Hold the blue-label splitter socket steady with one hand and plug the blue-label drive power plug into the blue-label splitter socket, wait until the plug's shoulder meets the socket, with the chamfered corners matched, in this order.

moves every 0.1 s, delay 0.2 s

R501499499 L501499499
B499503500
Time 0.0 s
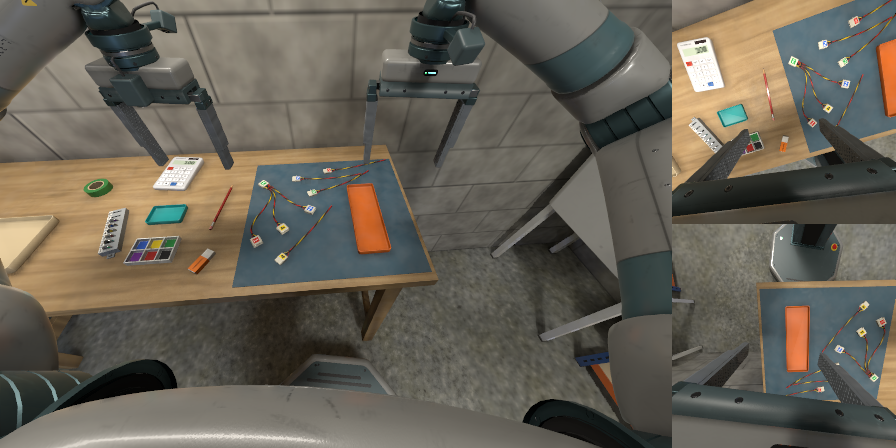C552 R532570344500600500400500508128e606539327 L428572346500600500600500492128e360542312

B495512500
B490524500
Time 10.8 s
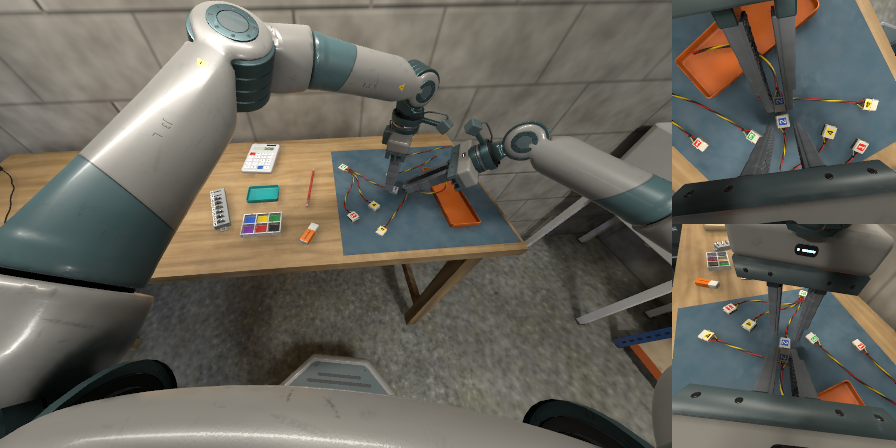C552 R550612372435571527539500592020e647572288 L540615377500600500461500408035e464527342

R498502500 L499505499
hold
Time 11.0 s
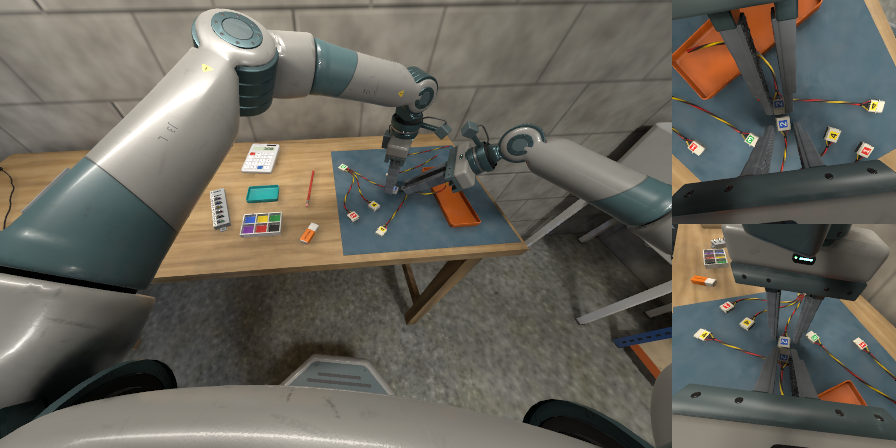C552 R550614373435571528539500592020e647573288 L540618377500600500461500408035e464528342

R499500499 L499500499
hold
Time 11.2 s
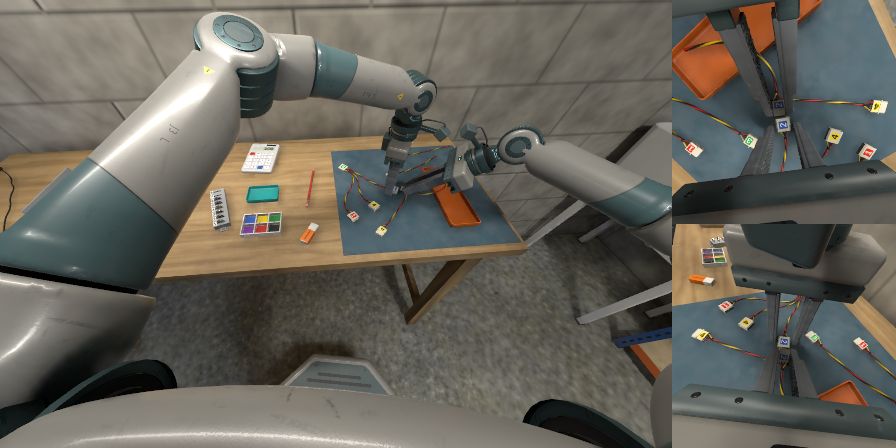C552 R550614373435571529540499592020e647573288 L540618377500600500461500408035e464529343

L499499499500500500465
hold
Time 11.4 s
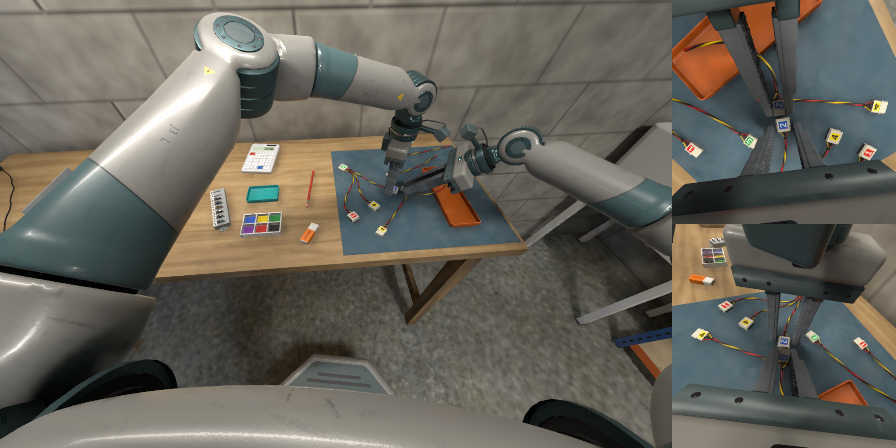C552 R550614373435571529540499592020e647573288 L540619377500600500461500408035e464529343

hold
hold
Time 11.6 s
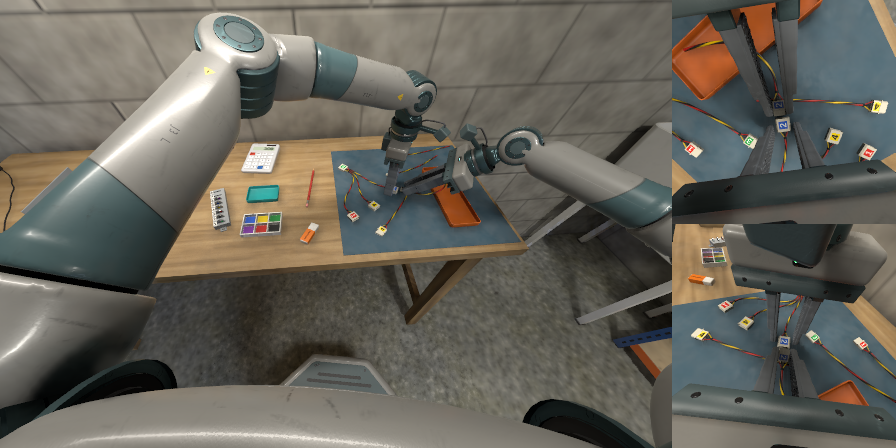C552 R550614373435571529540499592020e647573288 L540619377500600500461500408025e464529343

L499498499
L499495499
L499493499
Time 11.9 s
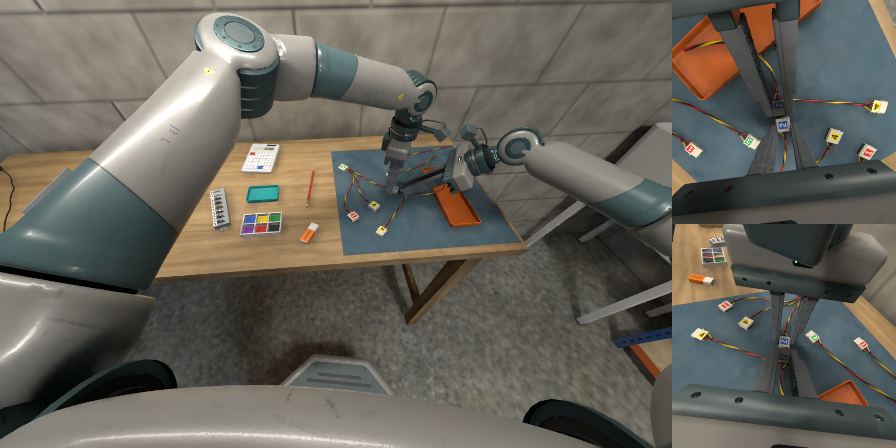C552 R550614373435571529540499592020e647573288 L540619377500600500461500408024e464529343

L499493499
L499494499
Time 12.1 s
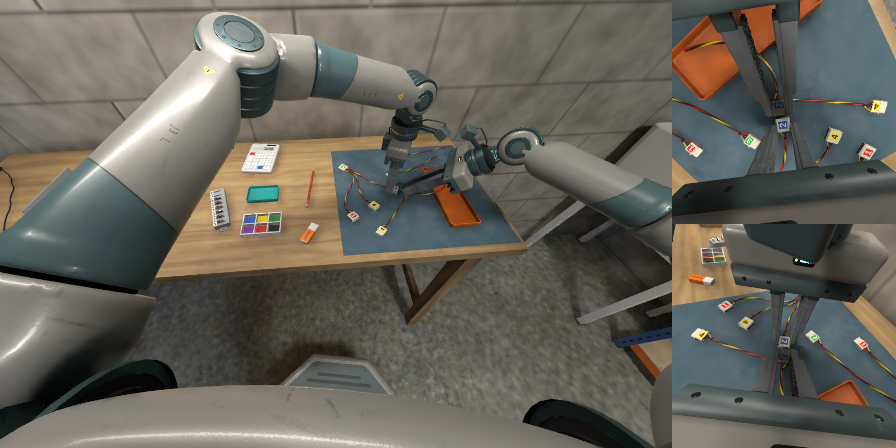C552 R550614373435571529540499592020e647573288 L540618377500600500461500408024e464529343

hold
hold
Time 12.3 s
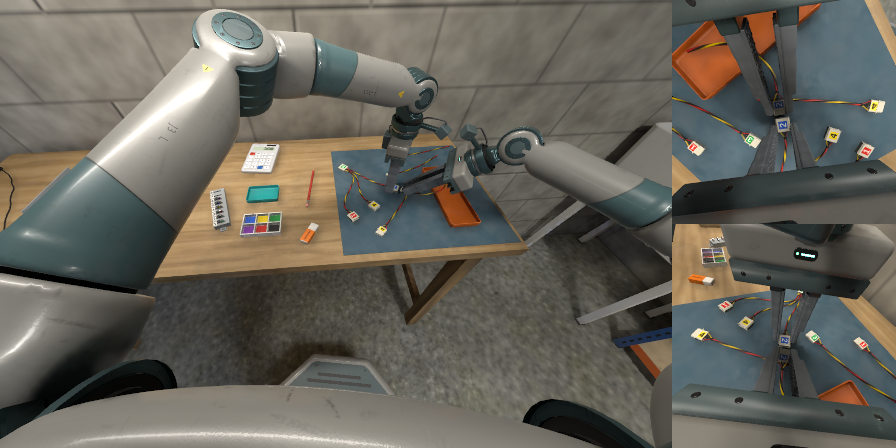C552 R550614373435571529540499592020e647573288 L540617377500600500461500408024e464528343

hold
hold
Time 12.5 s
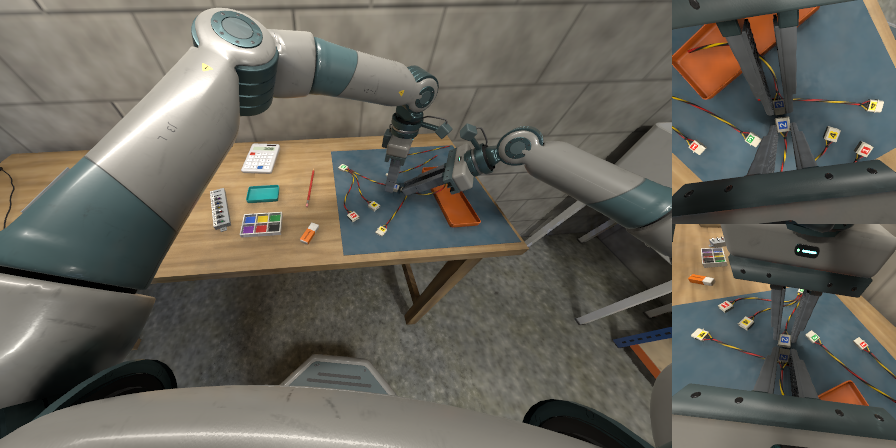C552 R550614373435571529540499592020e647573288 L540617377500600500461500408024e464528342

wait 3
R496498500500499500500
R494498500
R492497501
R493498501
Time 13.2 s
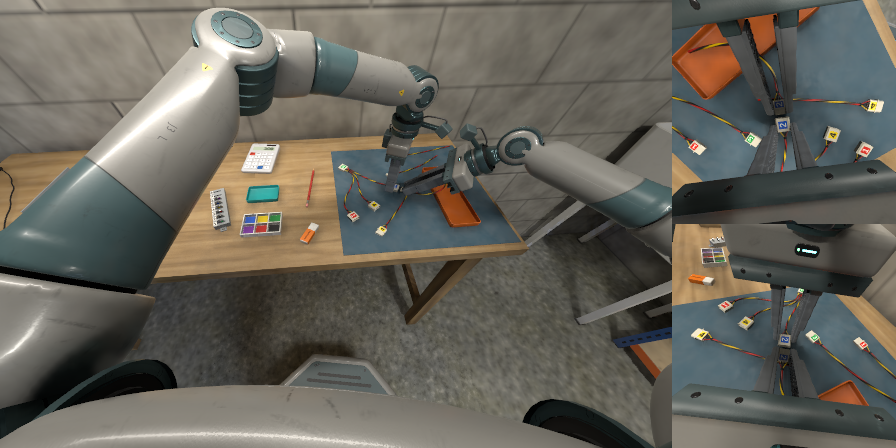C552 R550614373435571529540499592020e647573288 L540616377500600500461500408024e464528343

R493498502
R493499502 L500498498
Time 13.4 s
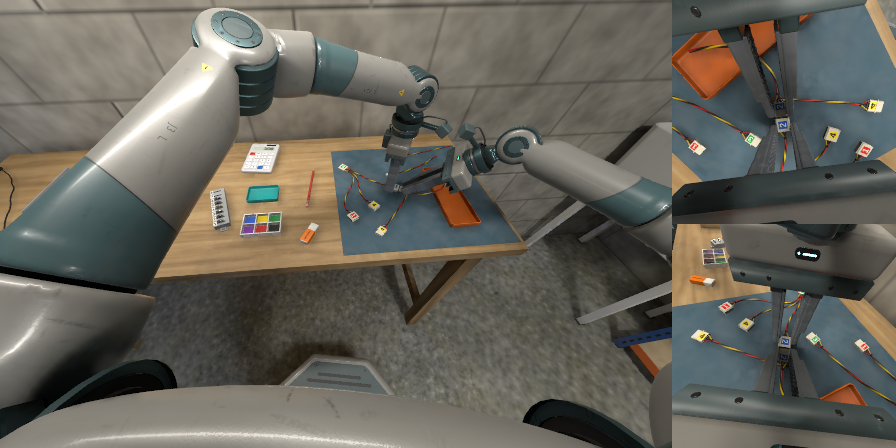C552 R549614373435571528539499592020e646573289 L540617377500600500461500408024e464528342

R492499502 L502499498
R491499502 L503499496
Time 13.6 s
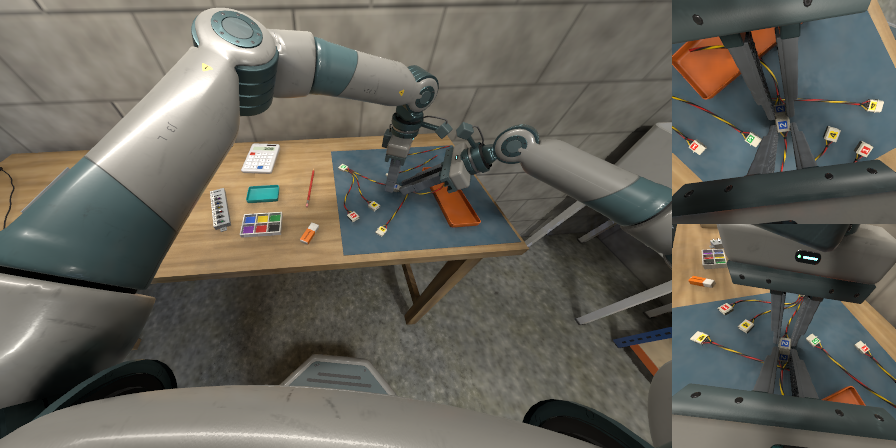C552 R548614374435571528539499592020e646573290 L540617377500600500461500408024e464528342

R490499502 L505499496
R489498503 L506498495
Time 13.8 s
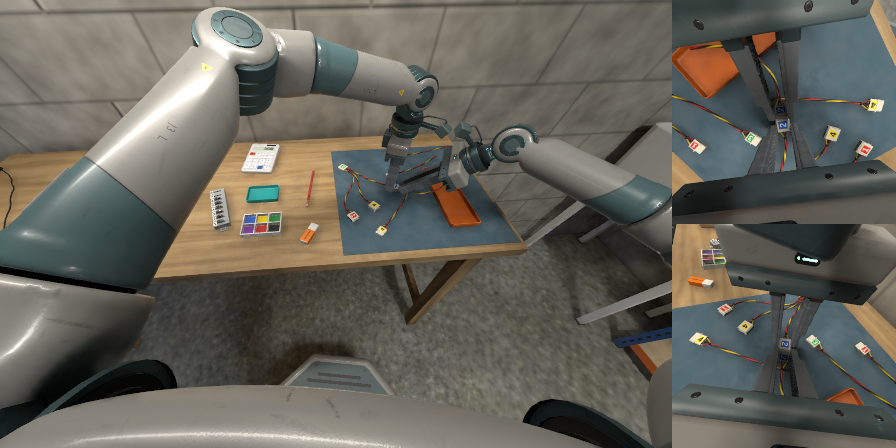C552 R547614374435571528539500592020e645573290 L540616377499600501461500408024e464528342

R489498503 L508498495499501498500
R488498503 L509498494
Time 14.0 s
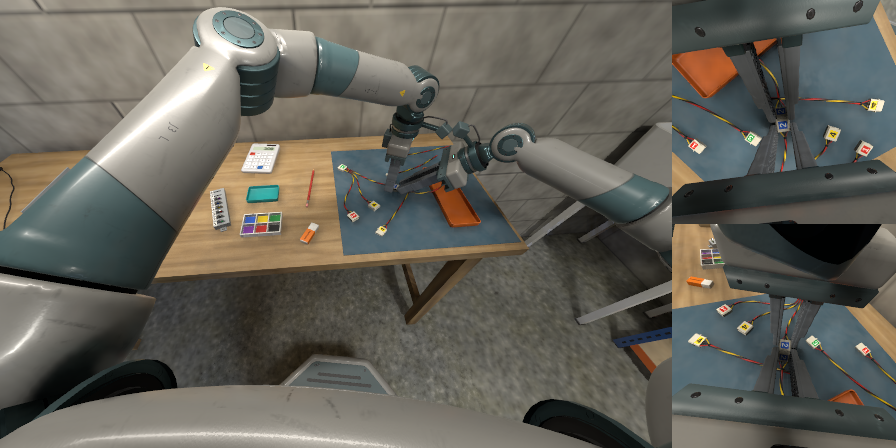C552 R546614374436572528539500592020e645573291 L540617377499600501461500408024e465528342

L509499493
hold
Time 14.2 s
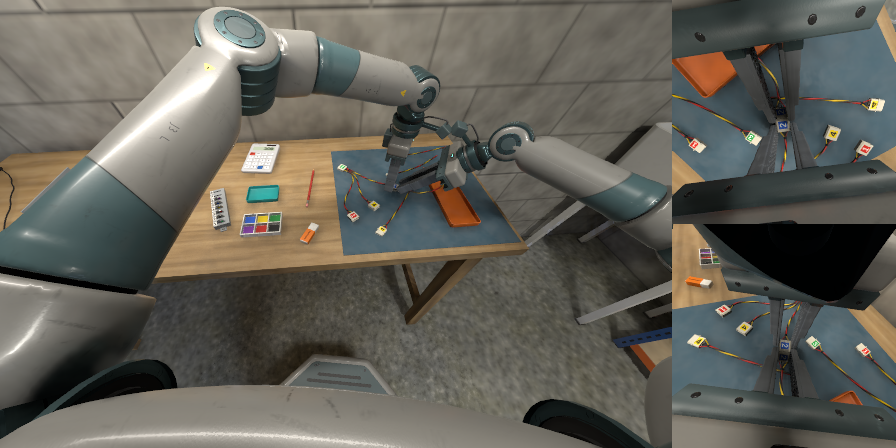C552 R546614375436572527539500592020e644573292 L539616378498600501462500408024e465528342

hold
hold
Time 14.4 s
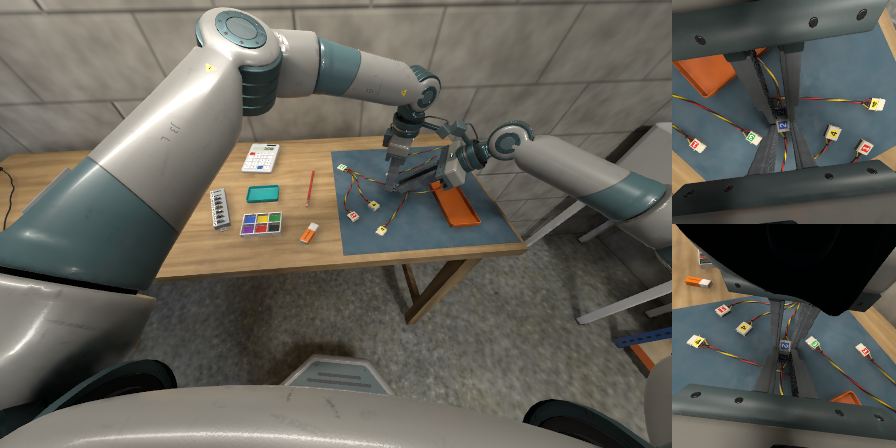C552 R546614375437573527539500592020e644573292 L539616378498600501461500408024e466528342

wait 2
R487498502 L510499492
R486498503
R485498503
R485498503501499503500 L511499491
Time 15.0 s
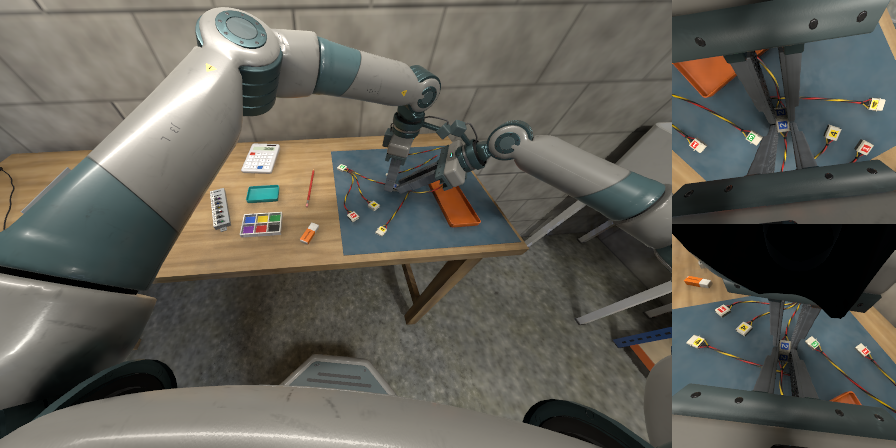C552 R546614375437573527539500592020e644573292 L539616378497600501461500408024e466528342

hold
hold
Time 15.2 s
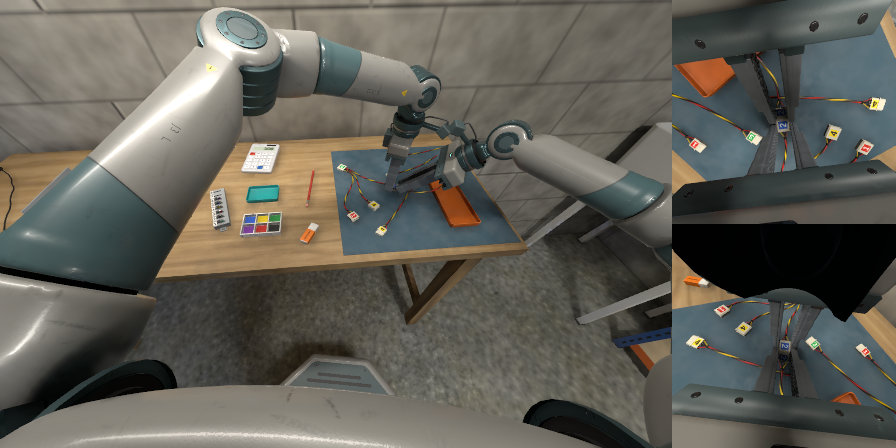C552 R546614375437573527539500592020e644573293 L539617378497600501461500408024e466528342

hold
hold
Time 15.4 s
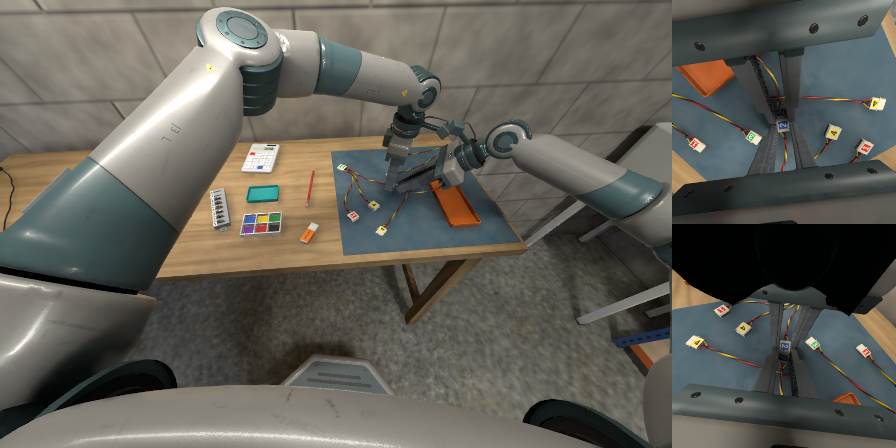C552 R546614375437573527539500592020e643573293 L539617378497600501462500408024e466528342

R484498503 L512498490
R483498503 L513498490
R482498504
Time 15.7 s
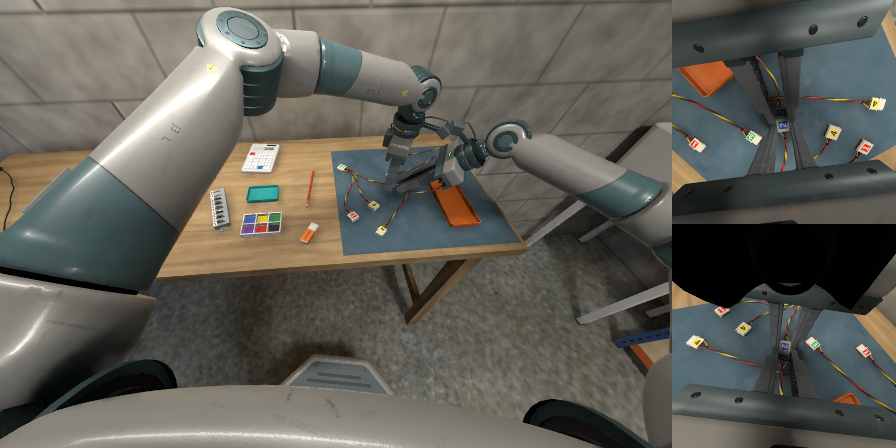C552 R546614375437573527539500592020e643573293 L539617378497600501462500408024e466528342

hold
hold
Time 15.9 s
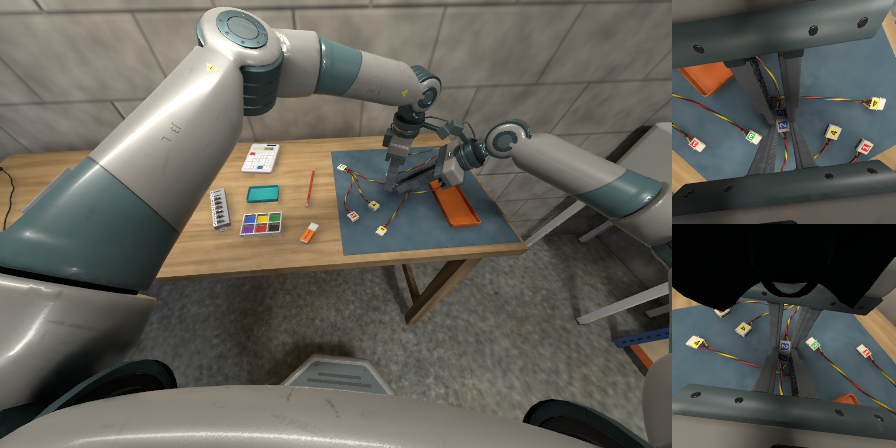C552 R545614375437573527539500592020e643573293 L539617378496600502462500408024e466528342

hold
hold
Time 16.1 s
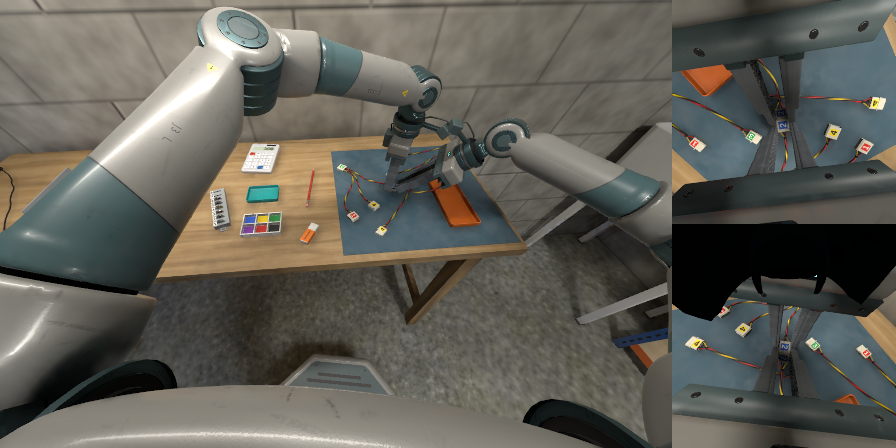C552 R545614375438573526539500592020e643573294 L539616378496600502461500408024e466528342

R483498503 L514498489
R482498504 L515499489
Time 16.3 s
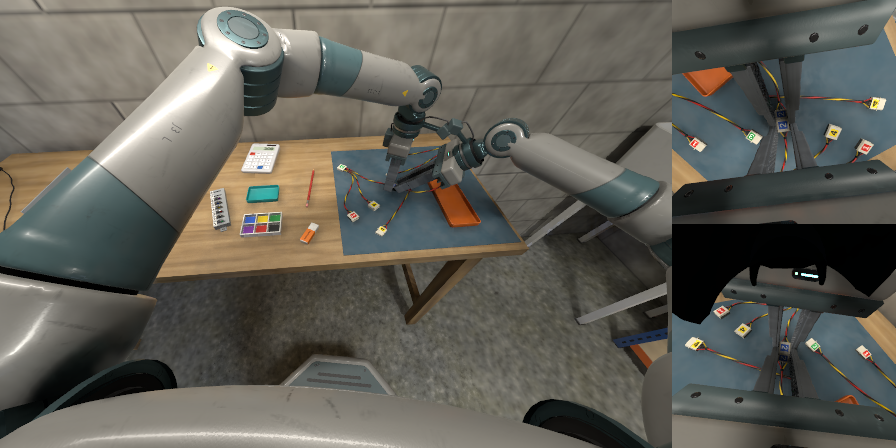C552 R545614376437573527539500592020e643573294 L539616378496600502462500408024e466528342

R481498504
R481498504
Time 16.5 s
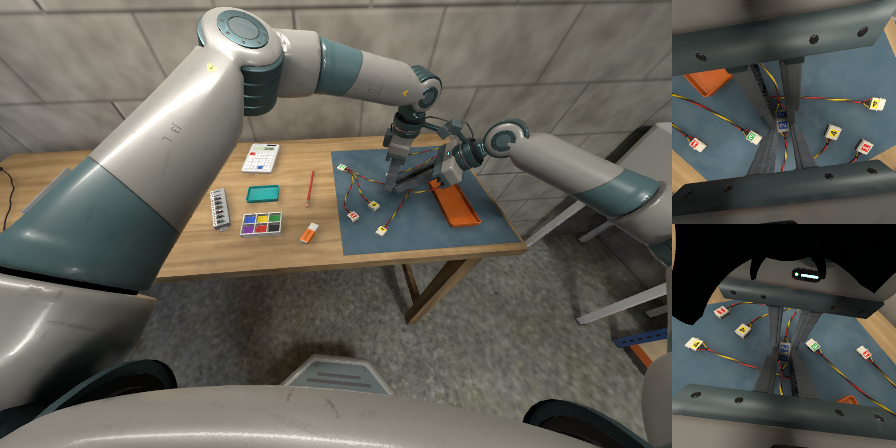C552 R545614376437573527539500592020e643573294 L539616378496600502462500408024e466528342

hold
hold
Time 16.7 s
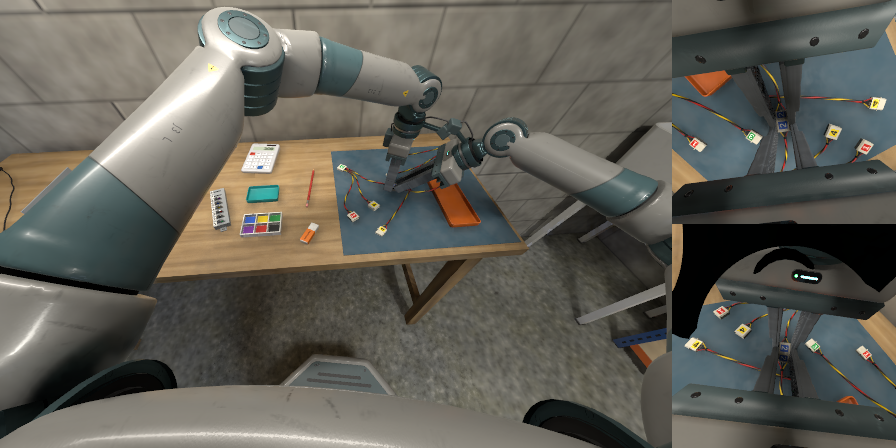C552 R545614376438574526539500592020e642573294 L539617378496600502462500408024e466528342

hold
R489498500 L511498490
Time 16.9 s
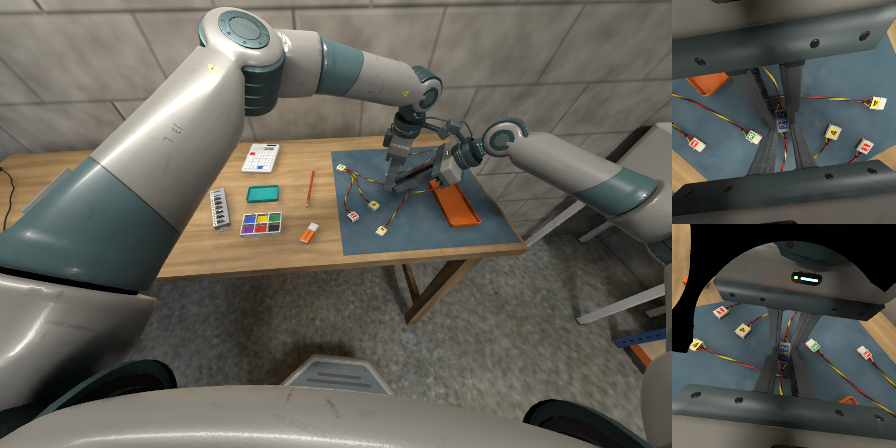C552 R544614376438574526539500592020e642573295 L539617378496600502461500408024e466528342

R497498497e504502494 L506498492
R501498496e506503491 L503499494
R503499496 L500499496
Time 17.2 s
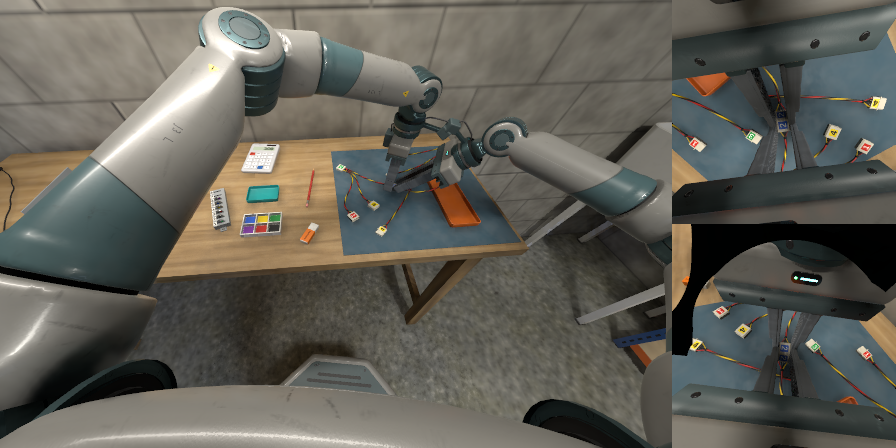C552 R544614376438574526539500592020e642573294 L539617378496600502461500408024e466528342

R502500497
hold
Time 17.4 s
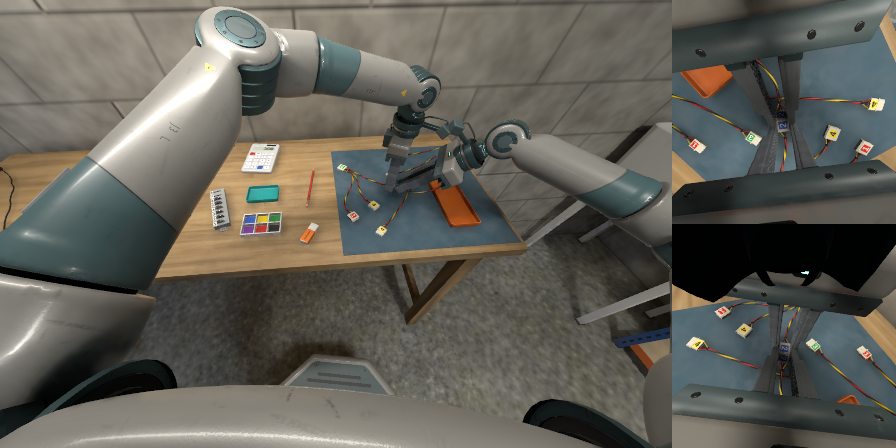C552 R545614375436572527539500592020e644573293 L540616377498600501461500408024e465528342

L497499499
hold
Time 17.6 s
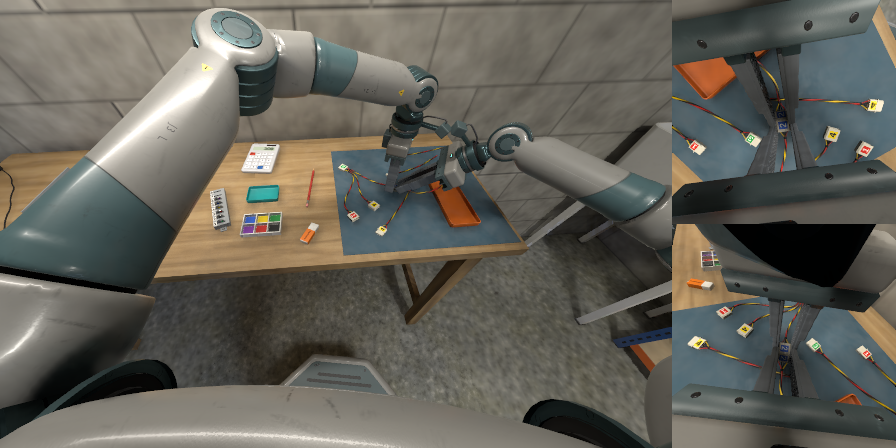C552 R545614375435571527539500592020e644573292 L540617377500600500461500408024e464528343

hold
R501502499 L498501500
R500505500 L498504499
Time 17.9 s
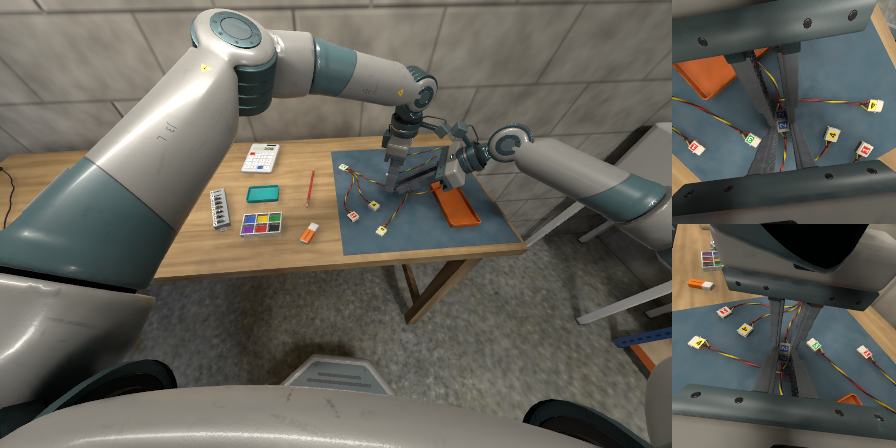C552 R545614374435571527539500592020e644573292 L540617377501600500461500408024e464528343

R500506500 L499505499
R499505500 L499504499
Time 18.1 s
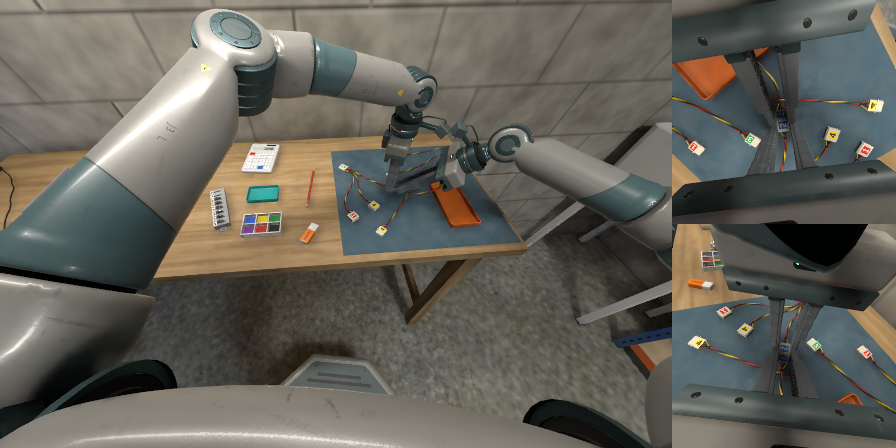C552 R545614375435571527539500592020e644573292 L540617377501600500461500408024e464528343

hold
R499500499500500500514 L499500499500500500514
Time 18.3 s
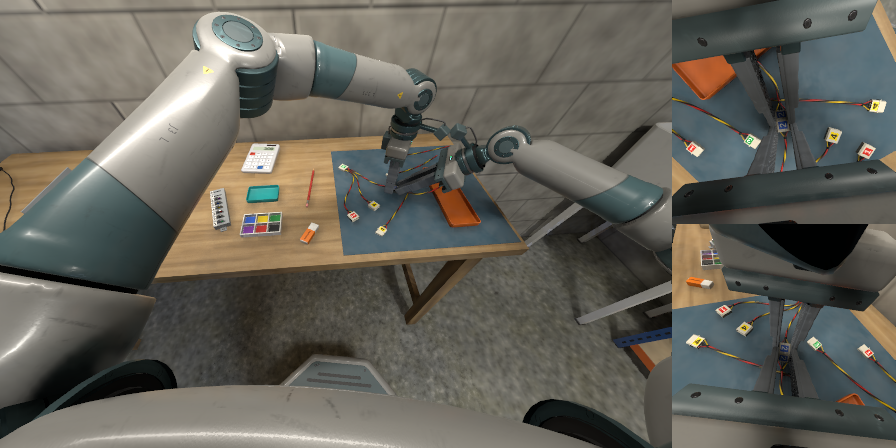C552 R545616375435571527538500592020e644574291 L540618377500600500461500408024e464529343

R499500499500500500512 L499499498500500500511
L499499499
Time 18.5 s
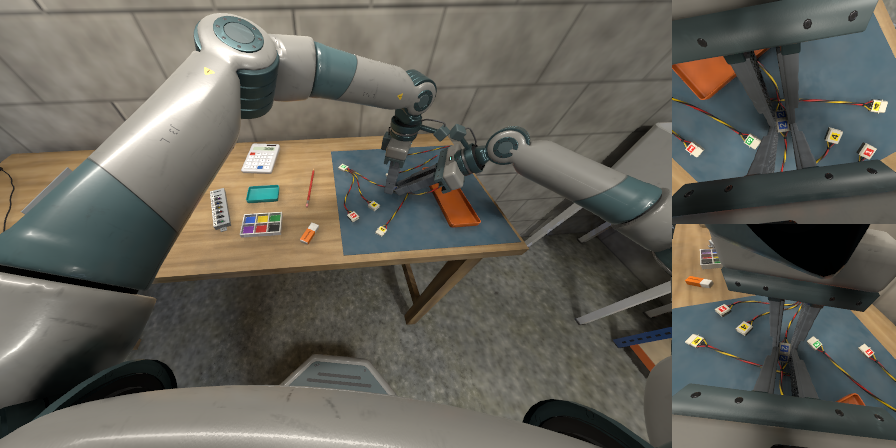C552 R545616375435571527538500592020e644574292 L540618377500600500461500408025e464529343

hold
R499498499 L498497499
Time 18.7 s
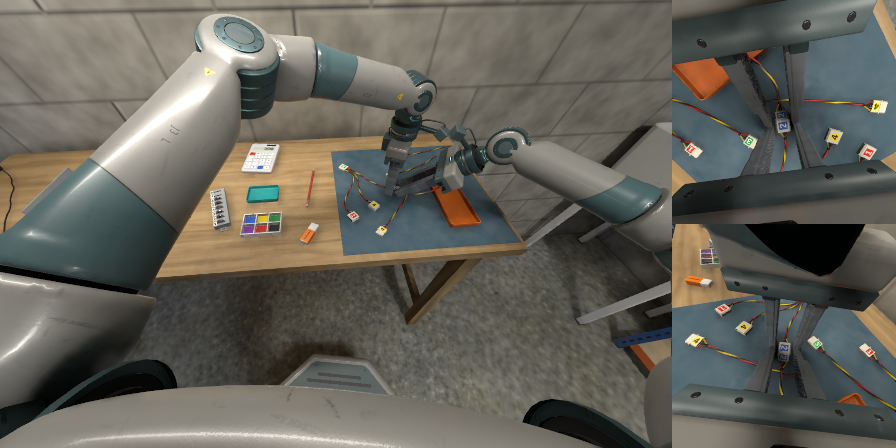C552 R545616375435571527538500592032e644574292 L540619377500600500461500408035e464530343

R501492498 L498492499
R503484497 L497484500
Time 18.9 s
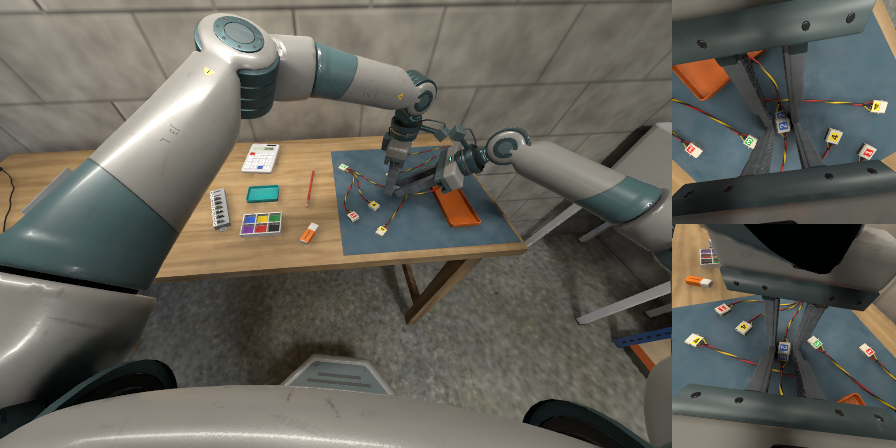C552 R545616375435571527538500592032e644574292 L540619377500600500461500408035e464529343

R508473495 L494472501
R513466493500500499518 L491463502500500500515
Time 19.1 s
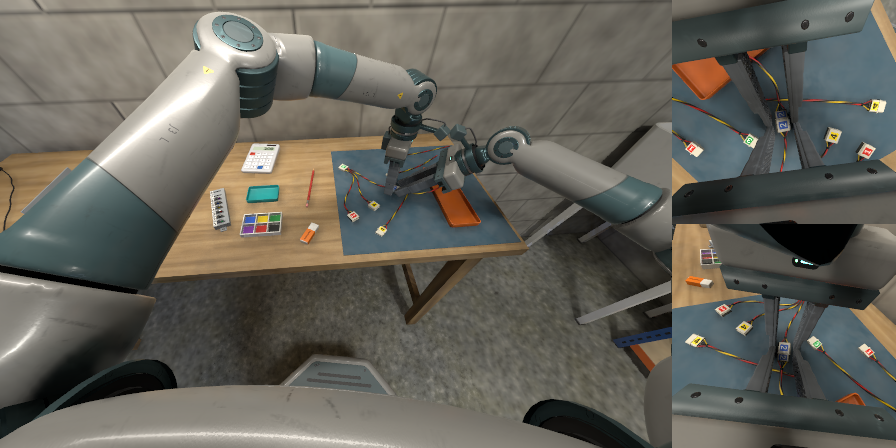C552 R546615375435571527538500592032e644574291 L540618377500600500461500408035e464529343

R518462491 L488458503
R520462490 L487458504
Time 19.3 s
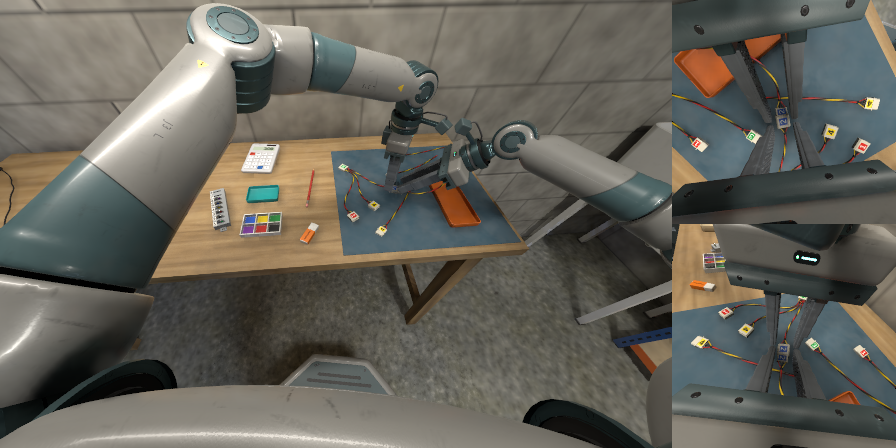C552 R547611374435571527539500592032e645573291 L539613377500600500461500408037e463527342

R519469490500500500500 L488464504
R516476492 L489471503
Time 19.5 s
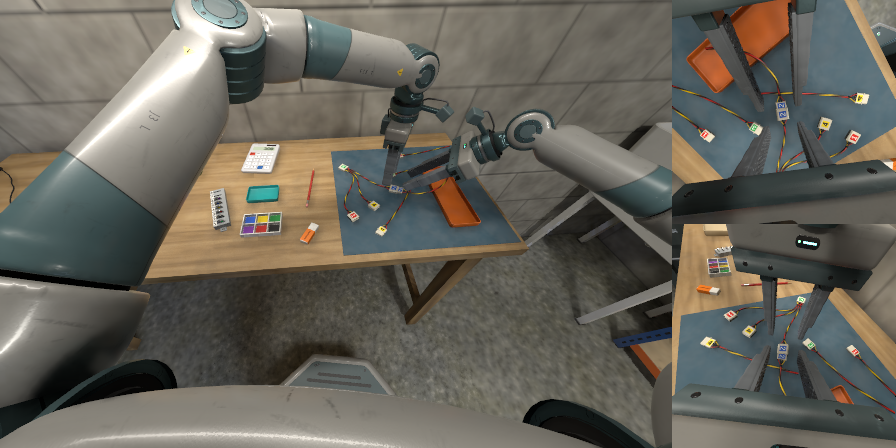C552 R550605373435571527539500592050e647570289 L537606378500600500461500408050e461523342

R510486495 L493482501
R505493497
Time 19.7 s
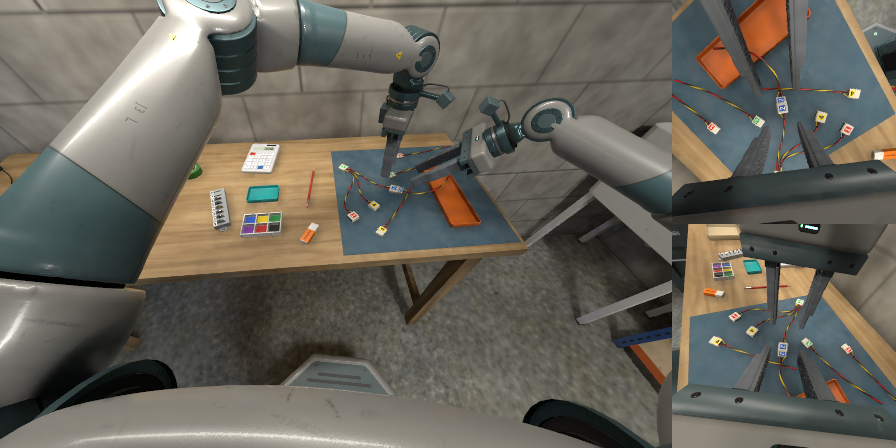C552 R554600371435571528539500592050e649567287 L535600379500600500461500408050e460520341

hold
L499499500
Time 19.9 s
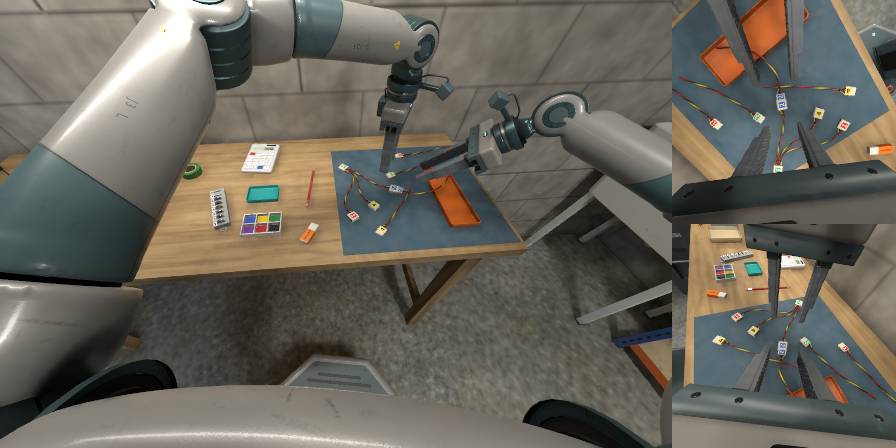C552 R556598371435571527539500592050e650566286 L534597379500600500461500408050e458518341

hold
hold
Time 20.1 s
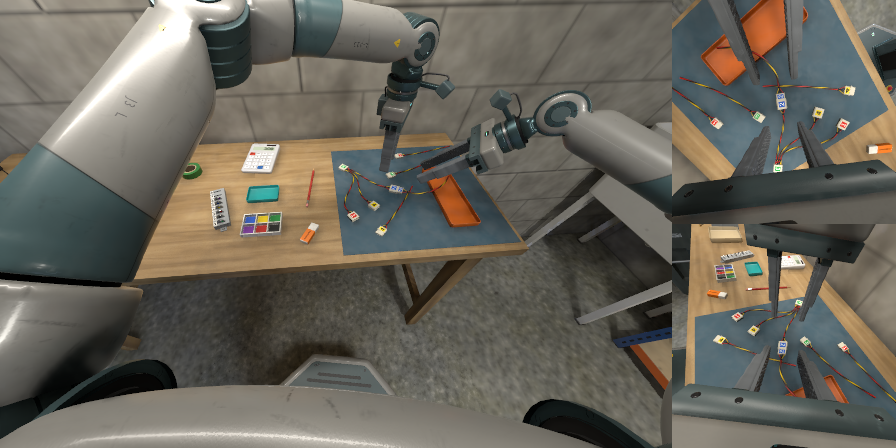C552 R556597370435571527539500592050e650566285 L534597379500600500461500408050e458518341

hold
hold
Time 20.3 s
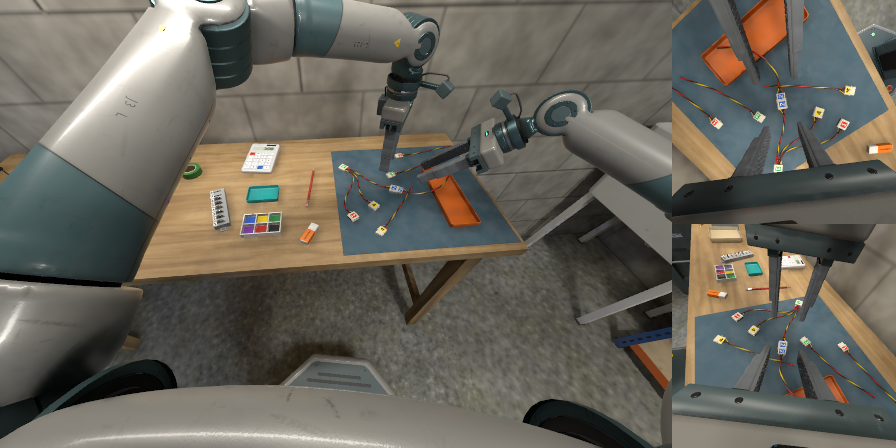C552 R556597370435571527539500592050e650566285 L534597379500600500461500408050e458518341

hold
hold
